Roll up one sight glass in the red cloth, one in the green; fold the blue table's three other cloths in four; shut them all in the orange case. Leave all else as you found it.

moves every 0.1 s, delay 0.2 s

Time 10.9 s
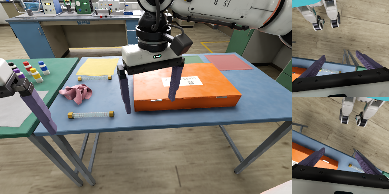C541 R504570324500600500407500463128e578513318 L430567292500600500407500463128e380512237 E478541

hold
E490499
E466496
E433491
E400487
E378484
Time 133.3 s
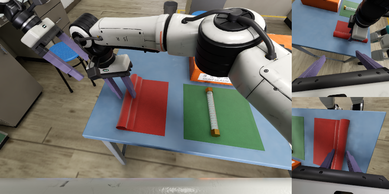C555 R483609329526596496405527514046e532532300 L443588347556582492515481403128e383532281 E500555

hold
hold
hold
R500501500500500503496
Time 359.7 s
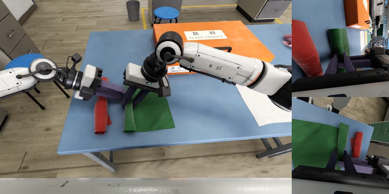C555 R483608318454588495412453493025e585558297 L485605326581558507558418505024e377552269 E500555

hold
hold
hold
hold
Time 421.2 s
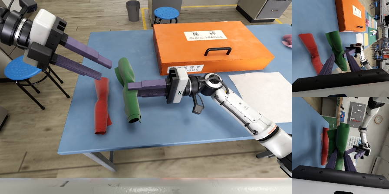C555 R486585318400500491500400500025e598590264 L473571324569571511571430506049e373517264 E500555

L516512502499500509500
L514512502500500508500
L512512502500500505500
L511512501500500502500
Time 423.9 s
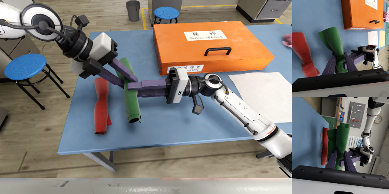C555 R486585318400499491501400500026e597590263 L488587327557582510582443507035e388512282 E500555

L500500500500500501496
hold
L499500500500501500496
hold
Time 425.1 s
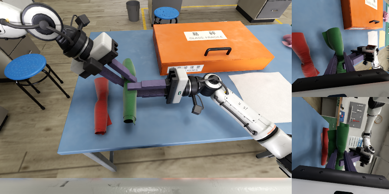C555 R486585318400500491500400500026e597590264 L488587327557582510581442507026e388512282 E500555

hold
hold
R501499500500500500516 L499500500500500501492
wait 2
L499501500
hold
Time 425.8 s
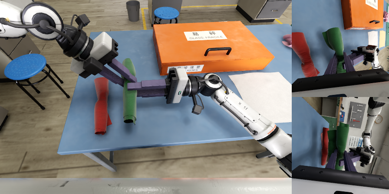C555 R486585318400500491500400500026e597590264 L488587327556582510582443507026e388511283 E500555

hold
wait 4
L500498500
hold
hold
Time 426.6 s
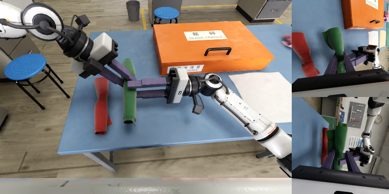C555 R486585318400500491500400500042e598590264 L488588327556582510582443507026e388511283 E500555

hold
R502500500
R504500500
R507499501500500499500e502500497
R510499501
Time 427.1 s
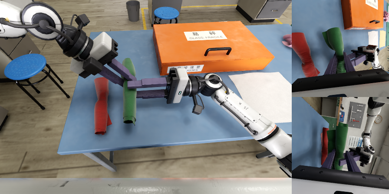C555 R486585318400500491500400500042e598590263 L488587327556582510582443507026e388511282 E500555

R513499501500500498500
R514499501500500498500
R516497501500500498500
R517497501500500497500
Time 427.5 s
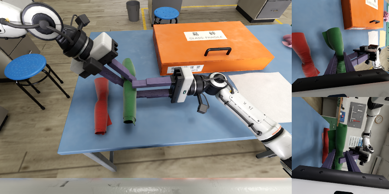C555 R491585319400501492499400500042e600590262 L488587327556582510582443507026e388511282 E500555

R518497501500500496500
R519496501501500495500
R520495500501499495500
R521494500500499495500
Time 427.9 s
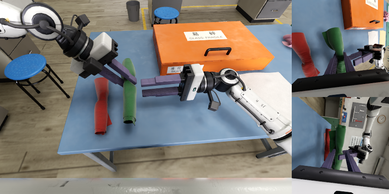C555 R498584319401506492494400500042e605586261 L488587327556582510582443507026e388511282 E500555

R521494501500500494500
R521495500501500494500
R521495500501500494500
R521495501500500495500
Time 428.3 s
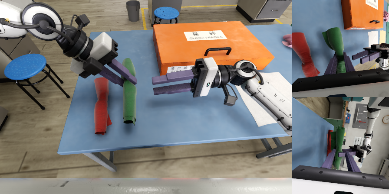C555 R507581319401515492485401499042e611581261 L488587327556582510582443507026e388511282 E500555

R519495501500500495500
R516496500500500496500
R511497500501499497500
R507498500
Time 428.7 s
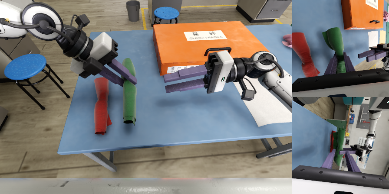C555 R516579320403523492477403498042e617575260 L488587327556582510582443507026e388511282 E500555

R503499500500500499500
hold
hold
hold
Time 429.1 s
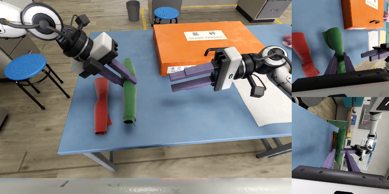C555 R519578320404526492474403498042e619573259 L488587327556582510582443507026e388511282 E500555

R502500500500500499500 L501501500
R506500500500500497500 L503504500500500502500
R511499499501500494500 L506507500500501504500
R515498499501500491500 L509509500499501505500
R519498498501500489500 L511513500498500507500
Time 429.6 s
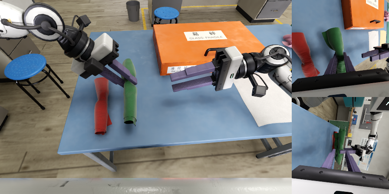C555 R521578320404528492472404498042e619572259 L488588327555583510583444507026e389511283 E500555

R522499497501500488500 L512515500498500508500
R523500497501500487500e511479499 L512515500499500509500e532489516
R521500497501500487500e510480499 L511516501499500510500
R519501496501500487500 L508517501498500512500
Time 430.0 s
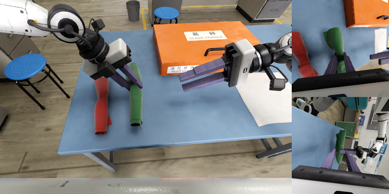C555 R528577319410543493457410496042e624565259 L493594327547588508588453507026e399508290 E500555

R516503495501500487500 L505518500497501513500
R513504495501499488500 L500517499498501513500
R510504496501499490500 L495514499498500513500
R507503497501500492500 L489511499498500513500
